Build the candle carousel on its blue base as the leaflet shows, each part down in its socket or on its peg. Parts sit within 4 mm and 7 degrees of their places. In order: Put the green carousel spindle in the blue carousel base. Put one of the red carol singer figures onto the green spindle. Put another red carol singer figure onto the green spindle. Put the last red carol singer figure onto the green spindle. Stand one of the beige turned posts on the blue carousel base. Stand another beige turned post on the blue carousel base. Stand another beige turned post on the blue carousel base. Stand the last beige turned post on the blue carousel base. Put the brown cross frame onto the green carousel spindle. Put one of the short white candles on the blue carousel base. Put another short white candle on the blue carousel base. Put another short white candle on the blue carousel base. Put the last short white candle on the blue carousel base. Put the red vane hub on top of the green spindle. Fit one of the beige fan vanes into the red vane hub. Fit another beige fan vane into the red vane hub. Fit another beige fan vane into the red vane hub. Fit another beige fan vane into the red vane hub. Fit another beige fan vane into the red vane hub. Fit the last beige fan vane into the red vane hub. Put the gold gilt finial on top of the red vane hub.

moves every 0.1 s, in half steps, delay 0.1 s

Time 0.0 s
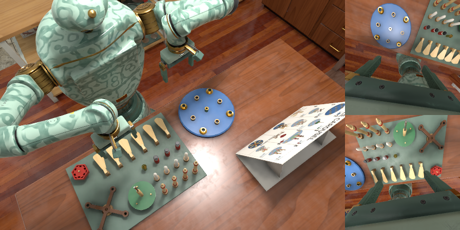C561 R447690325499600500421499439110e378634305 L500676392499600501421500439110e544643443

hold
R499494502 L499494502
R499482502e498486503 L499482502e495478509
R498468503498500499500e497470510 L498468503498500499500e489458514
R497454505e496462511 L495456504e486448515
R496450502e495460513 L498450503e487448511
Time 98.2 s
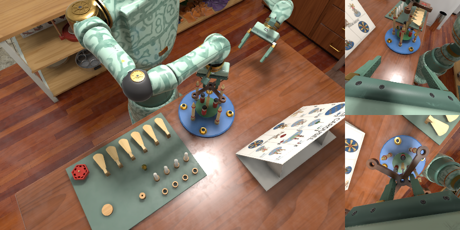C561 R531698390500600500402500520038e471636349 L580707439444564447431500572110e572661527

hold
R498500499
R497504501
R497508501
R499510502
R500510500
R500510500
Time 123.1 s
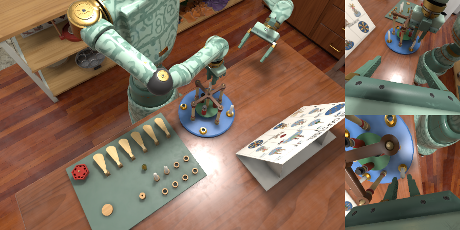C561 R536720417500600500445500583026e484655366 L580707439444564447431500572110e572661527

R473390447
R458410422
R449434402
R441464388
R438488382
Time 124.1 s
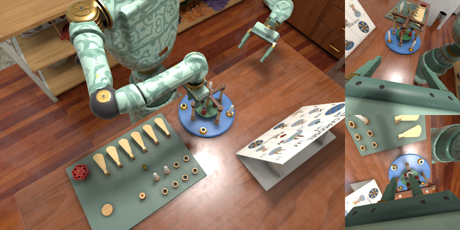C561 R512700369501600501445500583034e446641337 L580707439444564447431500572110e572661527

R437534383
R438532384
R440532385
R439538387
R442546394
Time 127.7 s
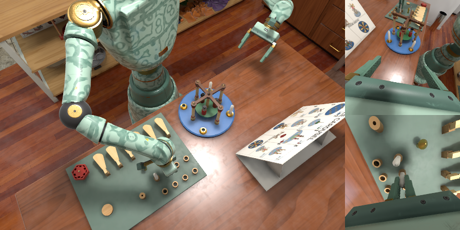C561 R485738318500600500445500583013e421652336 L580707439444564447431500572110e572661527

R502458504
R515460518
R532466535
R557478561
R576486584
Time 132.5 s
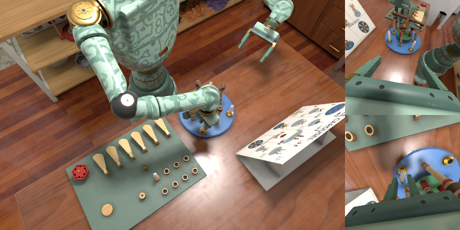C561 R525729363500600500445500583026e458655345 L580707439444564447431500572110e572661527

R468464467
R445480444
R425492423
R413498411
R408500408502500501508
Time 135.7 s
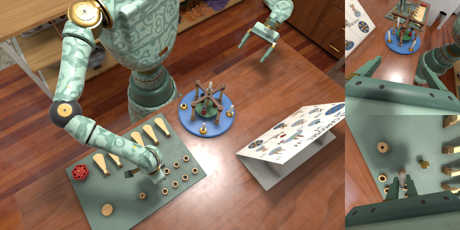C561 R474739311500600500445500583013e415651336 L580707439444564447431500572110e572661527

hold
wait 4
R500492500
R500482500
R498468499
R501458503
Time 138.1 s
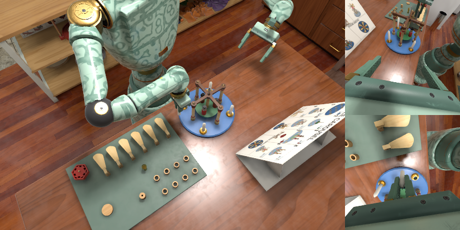C561 R499723382500600500445500583013e440655338 L580707439444564447431500572110e572661527

R523526574
R514532543500500500500
R506528517
R501516505
R500506500
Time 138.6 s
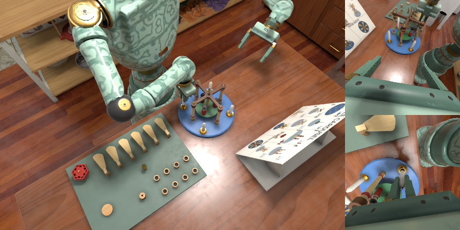C561 R504730396500600500445500583013e454662346 L580707439444564447431500572110e572661527

R498500499
hold
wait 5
R499502502
R499506502
R499510502
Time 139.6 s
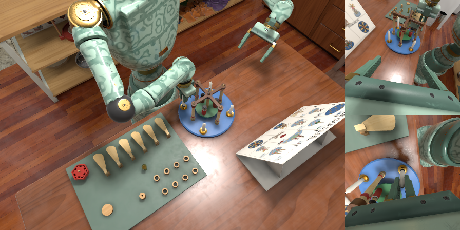C561 R504731396500600500445500583013e453663346 L580707439444564447431500572110e572661527

R500510500
R500510500
R498510499
R498510499
R500514500
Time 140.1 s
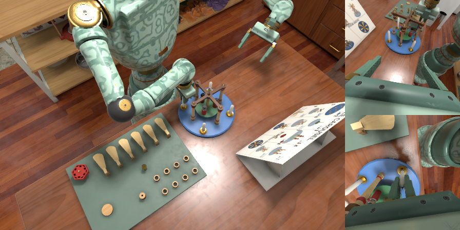C561 R504733396500600500445500583013e453664346 L580707439444564447431500572110e572661527

R500510500
R499510502
R499508502
hold
hold
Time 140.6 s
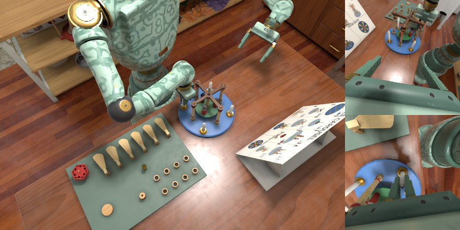C561 R504736396500600500445500583013e453665347 L580707439444564447431500572110e572661527

hold
R500498500500500500513
hold
hold
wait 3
R500490500
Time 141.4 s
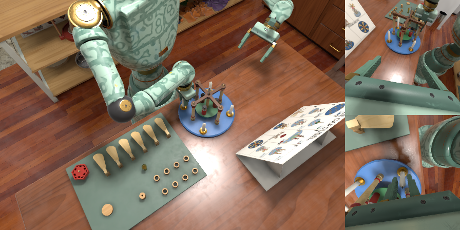C561 R504736396500600500445500583026e453665347 L580707439444564447431500572110e572661527

R500476500
R500460500
R497450498
R482454487
R461468472
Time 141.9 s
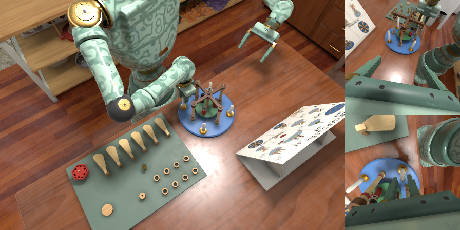C561 R504728396500600500445500583026e453661345 L580707439444564447431500572110e572661527

R431484452500504500500
R407496433500510500500
R394504423500514500500
R391506421499516502500
R389508420501518503500
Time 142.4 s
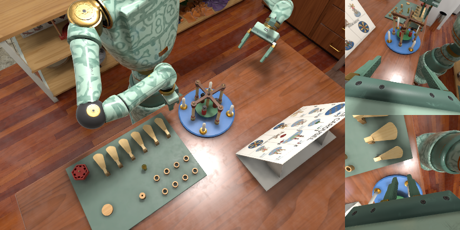C561 R482725379501600500452500588026e421653336 L580707439444564447431500572110e572661527

R389508420501518503500
R389506420500518500500
R386506421500518500540
R389506420499518502540
R390506419499518502540
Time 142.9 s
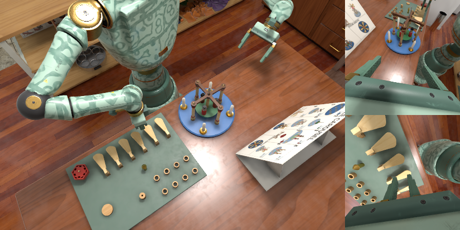C561 R455727360500600501465499594030e391643342 L580707439444563447431500572110e572661527

R387504419500518500523
R389504420500518500500
R391506421499518502500
R391506421499518502500
R389506420500516500500
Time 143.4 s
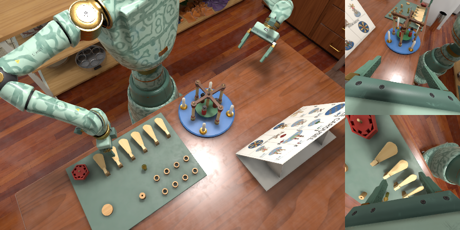C561 R423729337500600501483499599085e368628357 L580707439444564447431500572110e572661527

R391506421500516500500e479490524
R402508430500512500500
R418512442497506501500
R444518462
R469520477499502502500
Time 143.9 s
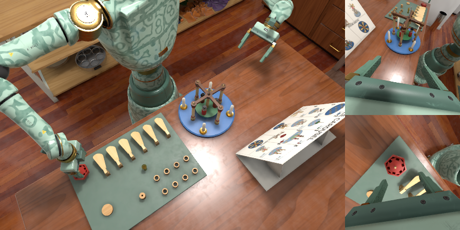C561 R399731319501600501494499600085e365626360 L580707439444564447431500572110e572661527

R487514490
R497504498500500500500
hold
hold
R500500500
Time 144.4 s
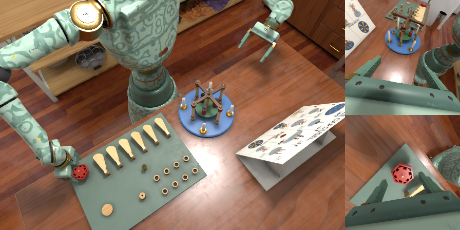C561 R395734316501600501494499600085e366628359 L580707439444564447431500572110e572661527

hold
hold
hold
R502512501
R502524501
R500534500
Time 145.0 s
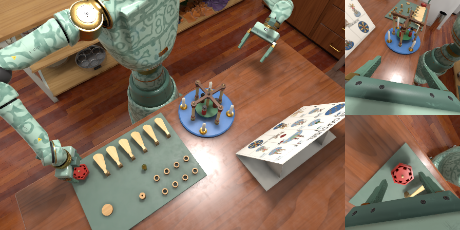C561 R395737316501600501494499600085e368629358 L580707439444564447431500572110e572661527

R499536502
R499532502
R499524502
R500512500
hold
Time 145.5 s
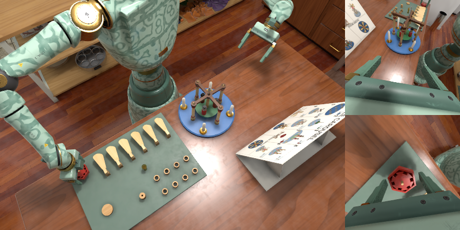C561 R395744317501600501494499600085e371632355 L580707439444564447431500572110e572661527

hold
R499498502500500500460
R499500502500500500460
R500500500500500500460
R500500500500500500490
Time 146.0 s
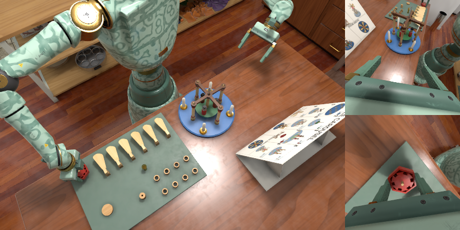C561 R395744316501600501494499600061e371632354 L580707439444564447431500572110e572661527

R500500500500500500490
R500500500500500500490
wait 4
R500490500
R500478500
R497464501
R503454502
R519450511
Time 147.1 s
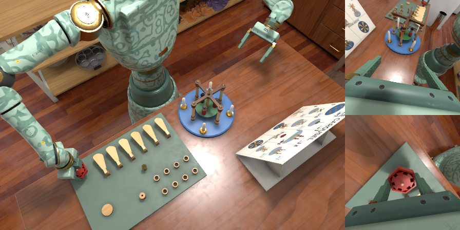C561 R395737316501600501494499600061e368629357 L580707439444564447431500572110e572661527

R541454522
R571458537e487492513
R597462553
R607464559
R612466562501500498500
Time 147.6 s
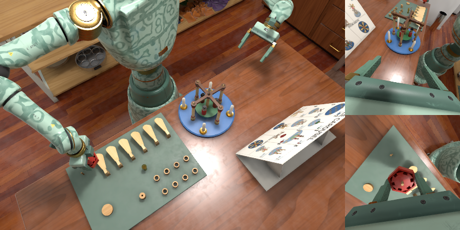C561 R412727326500600501494500600061e366627360 L580707439444564447431500572110e572661527

R613466560
R611466559
R610464561
R610464561
R612466562
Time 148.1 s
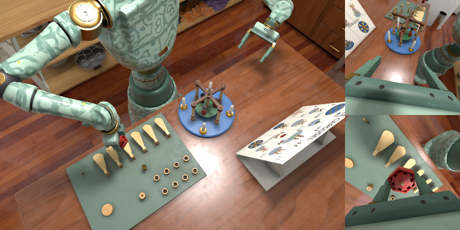C561 R442717342501600500494500600061e374632351 L580707439444564447431500572110e572661527

R613466560
R613464560e605534448
R612464562
R610464561
R610464561
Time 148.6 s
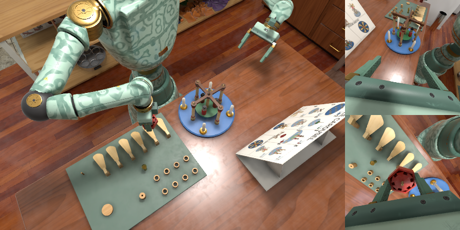C561 R472707358500600500494500600061e400641338 L580707439444564447431500572110e572661527

R612464562
R612464562
R612464562
R609464562
R609464562
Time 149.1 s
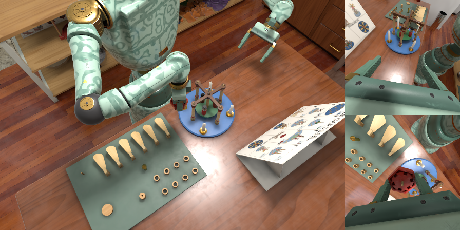C561 R505697376500600500494500600061e444644337 L580707439444564447431500572110e572661527

R607466559
R597472553
R581480543501500498500
R556496531
R532510517
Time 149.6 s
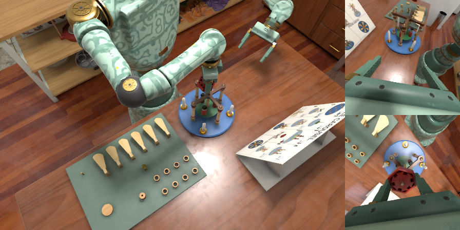C561 R528691389499600500494499600061e467640346 L580707439444564447431500572110e572661527

R513512505
hold
R500500500
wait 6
R499500502
R499504502498500499500
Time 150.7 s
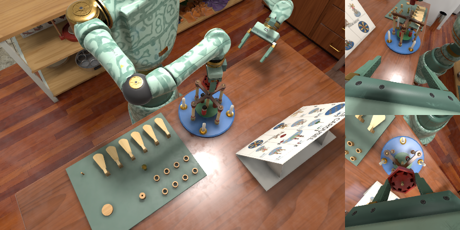C561 R530693390500600501494499600061e471641349 L580707439444564447431500572110e572661527

R498508503
R499510502
R499510502
R500510500
R498508499
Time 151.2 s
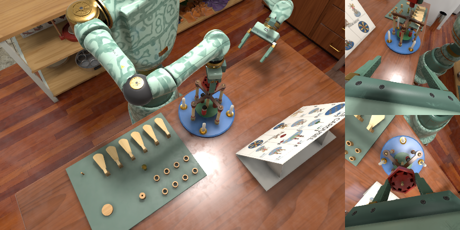C561 R530695390500600500494500600061e471643349 L580707439444564447431500572110e572661527

R498508499
R499508502
R499510502
R500510500
R498508499
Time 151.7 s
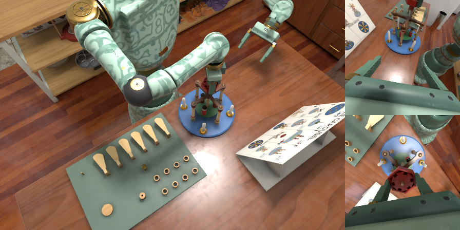C561 R530698390500600500494500600061e470644349 L580707439444564447431500572110e572661527

R497508501
R499508502
R500506500
hold
hold
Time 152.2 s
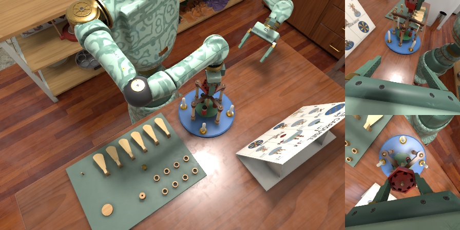C561 R530700390500600500494500600061e470645349 L580707439444564447431500572110e572661527

R499500502
hold
R499500502500500500515
hold
hold
R498498499
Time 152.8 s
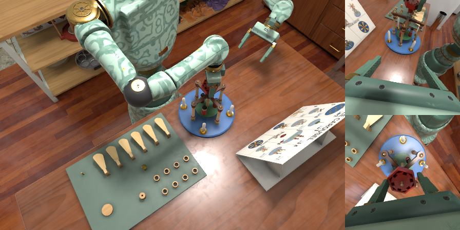C561 R530700390500600500494500600076e470646350 L580707439444564447431500572110e572661527

hold
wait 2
R500484500
R498468499
R490450497
R479442488
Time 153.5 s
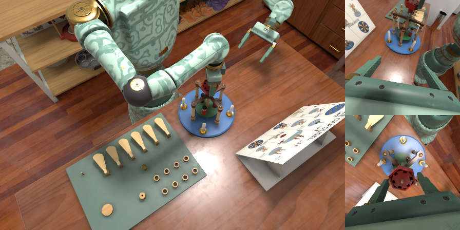C561 R530696390500600500494500600076e470642348 L580707439444564447431500572110e572661527

R455460471500504500500
R430486454500508500500
R409514442500518500500e406518454
R399534435502526501500e388530457
R396544432501532503500e377530464
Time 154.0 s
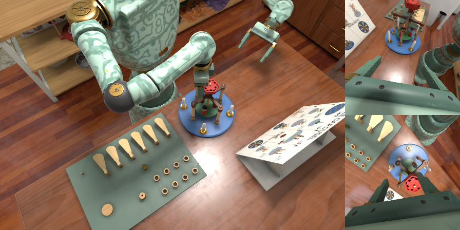C561 R513691379501600500504500600076e449642338 L580707439444564447431500572110e572661527

R393546430499534502500
R392546431500534500500
R394544432500534500500
R395544431499534502500
R395544431499534502460
